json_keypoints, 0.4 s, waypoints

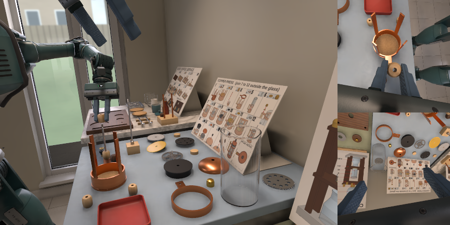R 393 -254 414, 50 24 -83, -44 90 0, 110. L 340 66 187, -14 -49 -86, -97 26 0, 23. Base. Camera 367 -678 367, 26 93 -24, 96 -29 -6
{"right": {"points": [333.2, -282.6, 514.1, 421.5, -312.1, 414.3, 364.0, -195.5, 413.7]}, "left": {"points": [356.7, 125.6, 289.9, 319.6, 71.9, 187.0, 361.2, 60.7, 186.8]}, "base": [0.0, 0.0, 0.000]}

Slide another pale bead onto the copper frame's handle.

{"right": {"points": [333.1, -282.4, 514.2, 421.5, -311.9, 414.4, 363.9, -195.3, 413.8]}, "left": {"points": [355.3, 119.7, 279.5, 321.0, 65.1, 176.6, 357.1, 55.4, 176.5]}, "base": [0.1, 0.1, 0.000]}
